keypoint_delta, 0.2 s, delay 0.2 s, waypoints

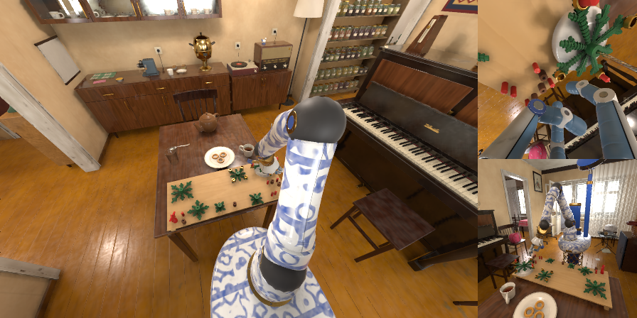R 171 651 517, 31 90 30, 66 -43 62, 34, tips 0 29 102, 20 12 147, -20 12 147. Base. Head -18 47. Camera 778, 0 73 68, 100 0 0

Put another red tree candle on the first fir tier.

R474524490510498493514502475t500499500i500500500m500500500 B500500500
